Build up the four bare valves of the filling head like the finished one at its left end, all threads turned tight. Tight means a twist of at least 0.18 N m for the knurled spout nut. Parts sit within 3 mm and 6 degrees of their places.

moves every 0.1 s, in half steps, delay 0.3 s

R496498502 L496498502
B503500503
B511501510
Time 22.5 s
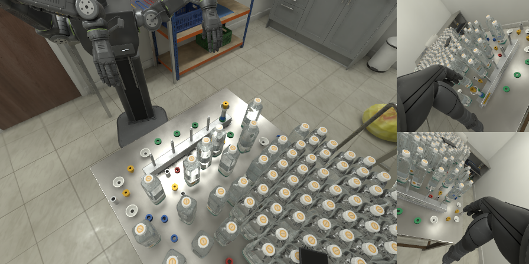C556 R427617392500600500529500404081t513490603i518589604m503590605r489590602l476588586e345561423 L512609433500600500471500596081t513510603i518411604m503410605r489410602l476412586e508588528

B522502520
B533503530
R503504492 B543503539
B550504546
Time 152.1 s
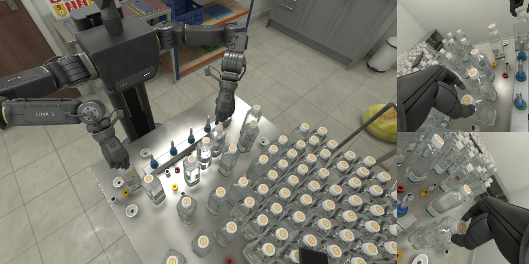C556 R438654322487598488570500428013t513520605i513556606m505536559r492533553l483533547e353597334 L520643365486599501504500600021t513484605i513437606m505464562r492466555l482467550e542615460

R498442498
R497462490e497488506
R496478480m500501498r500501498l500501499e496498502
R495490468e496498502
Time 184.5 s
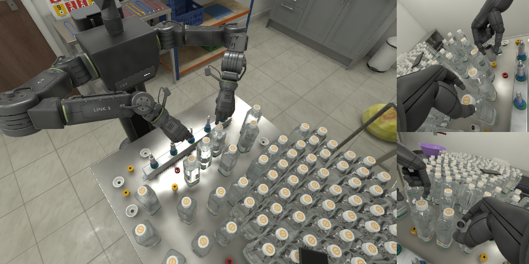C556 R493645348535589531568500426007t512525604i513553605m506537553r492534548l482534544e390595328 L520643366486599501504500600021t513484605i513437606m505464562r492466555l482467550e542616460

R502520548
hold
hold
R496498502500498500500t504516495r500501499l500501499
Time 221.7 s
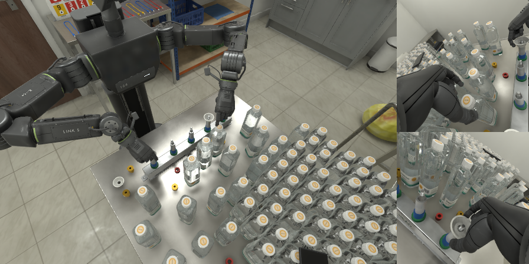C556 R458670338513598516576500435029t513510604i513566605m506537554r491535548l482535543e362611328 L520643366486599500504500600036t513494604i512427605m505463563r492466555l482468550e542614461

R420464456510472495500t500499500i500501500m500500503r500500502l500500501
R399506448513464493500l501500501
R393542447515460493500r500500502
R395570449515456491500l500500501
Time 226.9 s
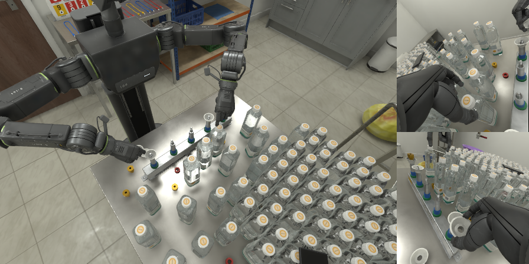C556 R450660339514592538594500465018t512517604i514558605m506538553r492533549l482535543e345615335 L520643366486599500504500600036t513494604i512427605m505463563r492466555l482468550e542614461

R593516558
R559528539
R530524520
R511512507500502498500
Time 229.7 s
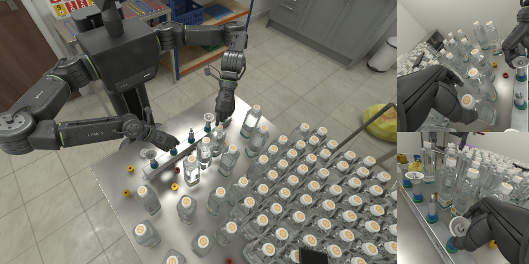C556 R477670354518591537590500457019t513516604i514557605m506538553r492535547l482535543e379611324 L520643366486599500504500600036t513494604i512427605m505463563r492466555l482468550e542614461

Rt500491500i500510500m500499503r500500502l500499503
R498492502t500490500i500513500m500500505r500501504
R496468502t499493500i499510500m500500505r500500504l500498505
R490438503t499501500i499501500m499500505
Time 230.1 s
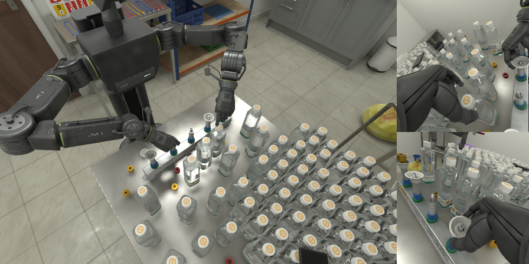C556 R477671354518591537590500457022t513514604i514560605m506538553r492534547l482535543e379611324 L520643366486599500504500600036t513494604i512427605m505463563r492466555l482468550e542614461

R460418503498492500500t500499500i500503500m499499504r500500502l500500502
R428416502494482500500i500502500m500499504r500500502l501500501
R394444503490470503500i500503500l501500501
R376478502486460503500m500500501r500500502e378512530
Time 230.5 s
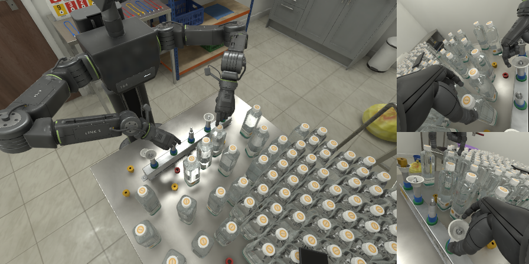C556 R476665354518591537590500457034t512507604i513571605m505537559r492534552l482533548e378609325 L520643366486599500504500600036t513494604i512427605m505463563r492466555l482468550e542614461

R372514505484454503500l500500502e382530534
R378542506484450503500r500500502
R399572510484450503500l500500501
R419596513484450503500
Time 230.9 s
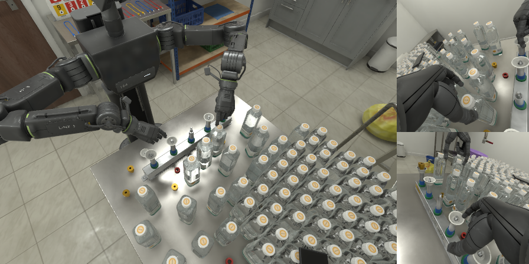C556 R460657354511594533596499472037t513505604i513573605m505537562r492534554l482533549e362607328 L520643366486599500504500600036t513494604i512427605m505463563r492466555l482468550e542614461

R447616512484454503500
R471624514486460503500
R489616513490470503500
R499596512492482503500e538516479
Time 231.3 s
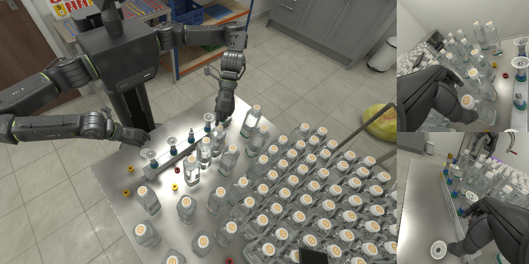C556 R444668355502596526600498499037t513505604i513573605m505537562r492534555l482533550e347614333 L520643366486599500504500600036t513494604i512427605m505463563r492466555l482468550e542614461

R503560508496490500500
R500530506
hold
hold
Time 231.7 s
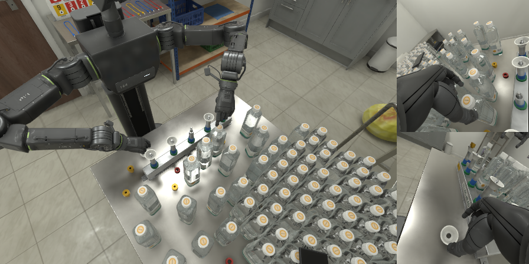C556 R442687357497598521599500515037t513505604i513573605m505537562r492534555l482533550e350620331 L520643366486599500504500600036t513494604i512427605m505463563r492466555l482468550e542614461

hold
hold
R502520502
R504540504
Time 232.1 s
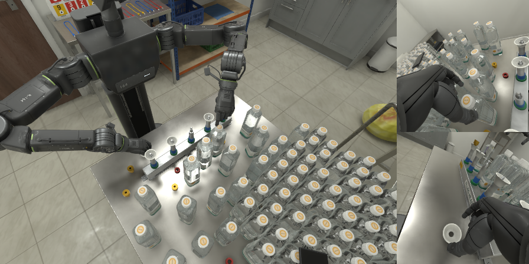C556 R442689357497598521599500516037t513505604i513573605m505537562r492534555l482533550e352620331 L520643366486599500504500600036t513494604i512427605m505463563r492466555l482468550e542614461

R506554505e521530490 Le500502498
R504554506
R504546506
R502536504t500504500i500497500
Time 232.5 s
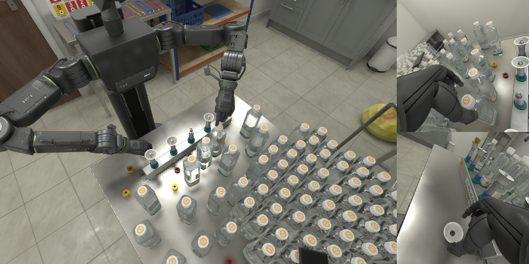C556 R442692357497598521599500517037t513505604i513573605m505537562r492534555l482533550e353621330 L520643366486599500504500600036t513494604i512427605m505463563r492466555l482468550e542614461

R502524504t500506500i500495500
Ri500495500
Rt500505500i500495500
R498502502t500504500i500495500
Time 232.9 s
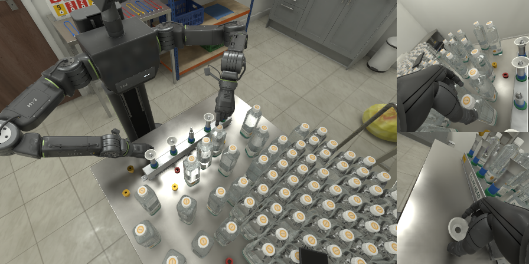C556 R443700358497598521599500517035t513507604i513572605m505537562r492534555l482533550e356625329 L520643366486599500504500600036t513494604i512427605m505463563r492466555l482468550e542614461

Ri500495500
Rt500504500i500495500
Ri500495500
Rt500504500i500495500
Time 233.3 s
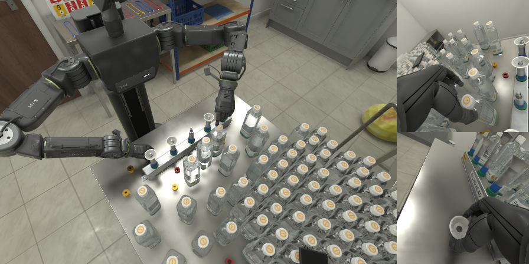C556 R443701358497598521599500516026t513513604i513566605m505537562r492534555l482533550e357626329 L520643366486599500504500600036t513494604i512427605m505463563r492466555l482468550e542614461

Rt500504500i500495500
Rt500503500i500497499
Rt500507499i501492498m500500498r500500498l500500498
Rt500512498i501488497m500500497
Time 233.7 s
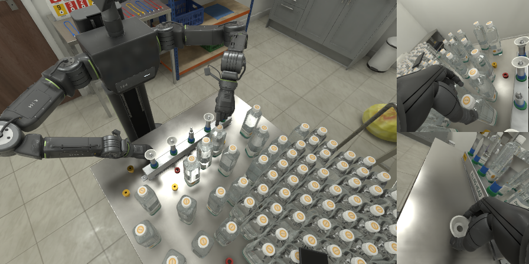C556 R443702358497598521599500516021t513515604i513561605m505537562r492534555l482533550e357626329 L520643366486599500504500600036t513494604i512427605m505463563r492466555l482468550e542614461

Rr500500497l501500498
Rt501513498i501489498m500500497l501500498
Rr500500498
R498500502m500500497r500500498l500500498
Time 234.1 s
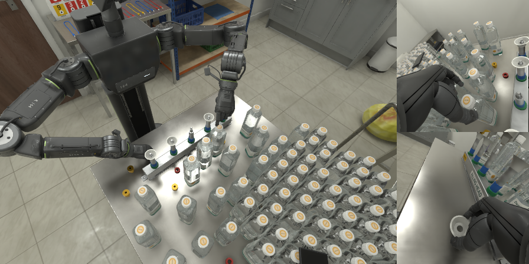C556 R443702358497598521599500516018t513517604i513559605m505537560r492534554l482533549e357626329 L520643366486599500504500600036t513494604i512427605m505463563r492466555l482468550e542614461

Rt501511498r499500498l500500498
hold
Rm500500498r500500498l500500498
hold
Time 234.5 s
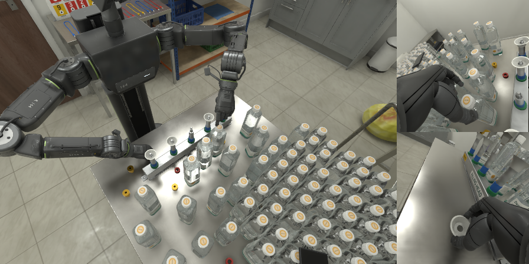C556 R443702358497598521599500516017t513518604i513559605m505537557r492534552l483533547e357626329 L520643366486599500504500600036t513494604i512427605m505463563r492466555l482468550e542614461

hold
R500468502500502500500m500501498r500501498l500501499
R500436502
R500396502500508500500
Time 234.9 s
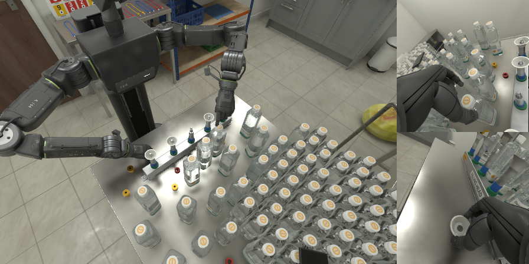C556 R443702358497598521599500516017t513518604i513559605m505537555r492534549l482533544e357626329 L520643366486599500504500600036t513494604i512427605m505463563r492466555l482468550e542614461

R502374504500514500500
R515362507500522500500e479452510
R531362511500528500500
R557374515500532500500r499501499l500501499
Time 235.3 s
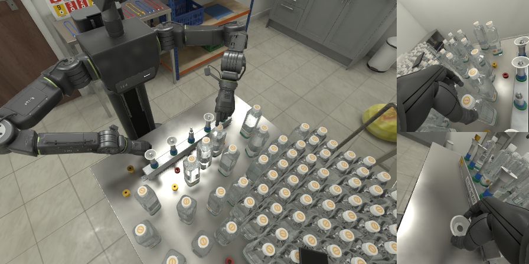C556 R443694358497598521599500515018t513518604i513559605m505538553r492535548l482534544e354624330 L520643366486599500504500600036t513494604i512427605m505463563r492466555l482468550e542614461

R582392521500532502500
R607418527500532500500
R623444534500532500500e646444472
R634468537500532498500e663454482
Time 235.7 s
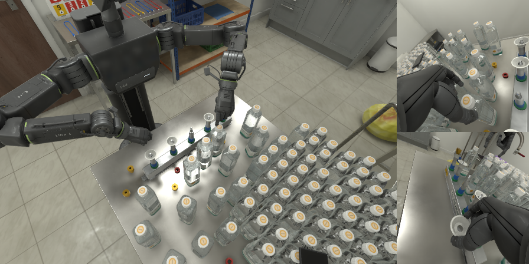C556 R449670359500598521600500498018t513518604i513559605m505538553r492535547l482535543e353616330 L520643366486599500504500600036t513494604i512427605m505463563r492466555l482468550e542614461

R640484539500528498500e670468494
R640494537500522498500e661478505
R635500535500514498500
R619502530
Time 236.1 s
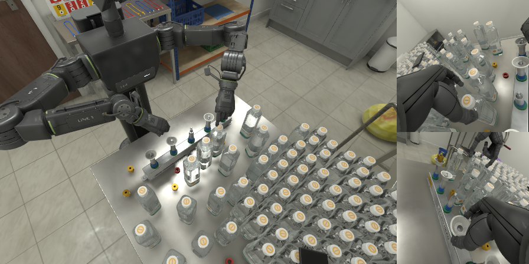C556 R469661364503598520598501481018t513518604i513559605m505538553r491536547l482535543e374606326 L520643366486599500504500600036t513494604i512427605m505463563r492466555l482468550e542614461

R594502524
R559502515
hold
hold
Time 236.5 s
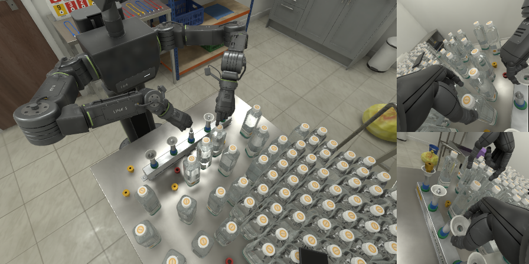C556 R490660369504598520596501473018t513518604i513559605m505538553r491536547l482535543e399603327 L520643366486599500504500600036t513494604i512427605m505463563r492466555l482468550e542614461

hold
hold
hold
hold
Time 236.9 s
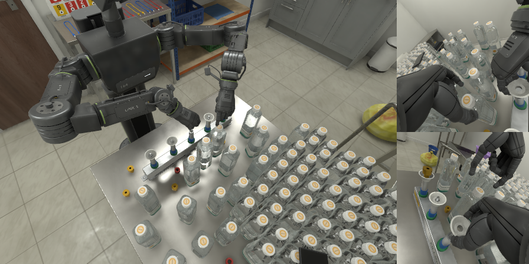C556 R496660370505598520596501473018t513518604i513559605m505538553r491536547l482535543e407604329 L520643366486599500504500600036t513494604i512427605m505463563r492466555l482468550e542614461

hold
R496498500
hold
hold
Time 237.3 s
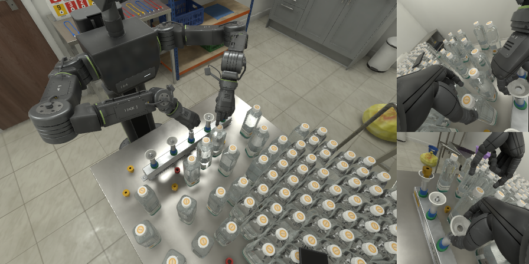C556 R496661370505598520596500473018t513518604i513559605m505538553r491536547l482535543e407604329 L520643366486599500504500600036t513494604i512427605m505463563r492466555l482468550e542614461

hold
R498508500
R498518500
R498528500
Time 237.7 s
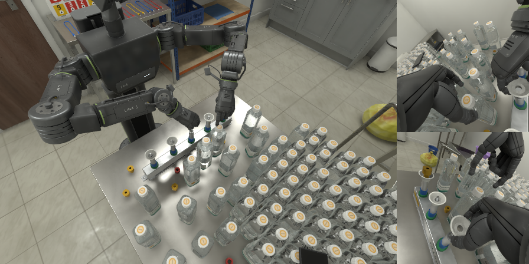C556 R496661370505598520596500473018t513518604i513559605m505538553r491536547l482535543e407604329 L520643366486599500504500600036t513494604i512427605m505463563r492466555l482468550e542614461

R498532500
R498532500
R498532502e508516499
R498528502e506512500
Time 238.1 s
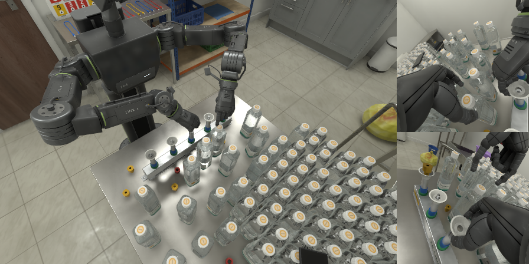C556 R496664370505598520596500473018t513518604i513559605m505538553r491536547l482535543e407606329 L520643366486599500504500600036t513494604i512427605m505463563r492466555l482468550e542614461

R496522502
R496514500
hold
hold
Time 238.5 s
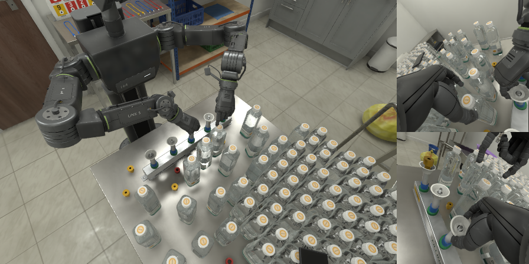C556 R496669370505598520596500473018t513518604i513559605m505538553r491536547l482535543e408608329 L520643366486599500504500600036t513494604i512427605m505463563r492466555l482468550e542614461

R498500500
hold
hold
Rt500506499i501494499
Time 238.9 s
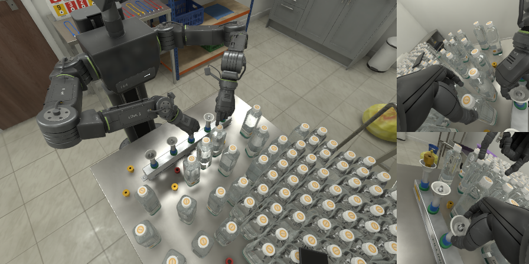C556 R496670370505598520596500473018t513518604i513559605m505538553r491536547l482535543e408609329 L520643366486599500504500600036t513494604i512427605m505463563r492466555l482468550e542614461

R498502500t499500500i500500501
Rt500499500i500501500
Rt500499500i500501500
Rt500498500i500502499
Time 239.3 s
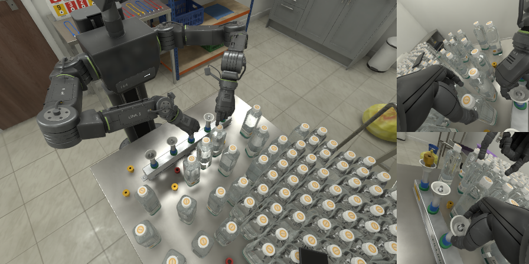C556 R496670370505598520596500473018t513518604i513559605m505538553r491536547l482535543e408609329 L520643366486599500504500600036t513494604i512427605m505463563r492466555l482468550e542614461

R498498502t500497500i500503500
Rt500491500i500509500m500499503r500500502l500499503
R498492500t500491500i500511500m500499506r500499503
R493466493504502498500m500499506r500498506l501498505
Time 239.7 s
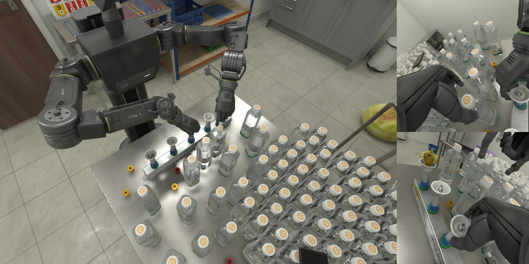C556 R496670370505598520596500473021t513515604i513561605m505538553r491536547l482535543e408610329 L520643366486599500504500600036t513494604i512427605m505463563r492466555l482468550e542614461

R488432481508504497500m500500505r500500504l500500503
R471402462516508495500t500498500m500500504r500500503l500500503
R451388444521512492500r500500502e403466486
R430394426525514492500r500500502e374480484
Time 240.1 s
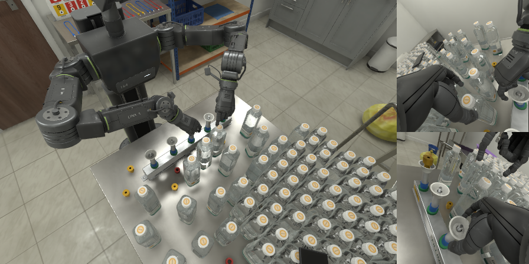C556 R496668369506598520596500472035t513507604i513572605m505536559r491534551l482533547e408609329 L520643366486599500504500600036t513494604i512427605m505463563r492466555l482468550e542614461

R417408417525514490500l501500501e365494489
R417430421521512492500r500500501
R428450432
R452470456508504499500r500499501l500499501
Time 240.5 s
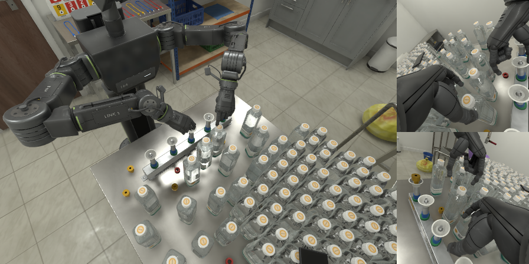C556 R488651360511594531594500466037t513505604i513573605m505536562r491534554l481534549e394604326 L520643366486599500504500600036t513494604i512427605m505463563r492466555l482468550e542614461

hold
hold
R498500500500500500500
R498500502
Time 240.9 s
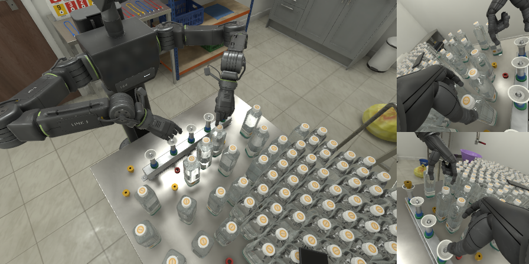C556 R478643350516591538593500462037t513505604i513573605m505536562r491534555l482533550e376605326 L520643366486599500504500600036t513494604i512427605m505463563r492466555l482468550e542614461

hold
Ri500501501m500500501
Rt500496501i501505501m500501510
Rt500491501i504508501m499512530
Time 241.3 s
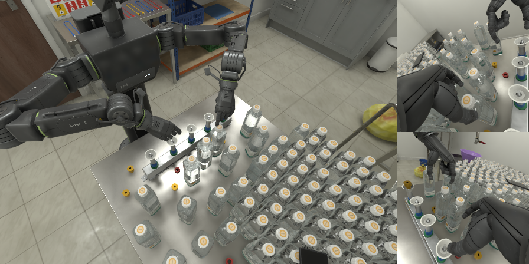C556 R478643350515591538592500462037t513505604i513573605m505536562r491534555l482533550e375605326 L520643366486599500504500600036t513494604i512427605m505463563r492466555l482468550e542614461

Rt500487499i505513499m499531539
Rt500488498i505509499m500549531
Ri504507498m501537515
Ri502503499m501523502
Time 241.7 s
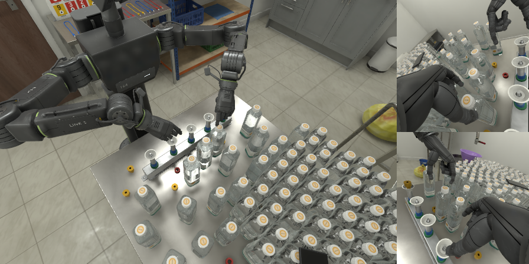C556 R477643350515591538592500462049t513499605i515580606m504540583r491534555l482533550e375605326 L520643366486599500504500600036t513494604i512427605m505463563r492466555l482468550e542614461

Rt500499500m501511500
hold
R489508493498502500500t500506501i500490501m500493500
R470526478496504502500t500511501i500485501m500489499
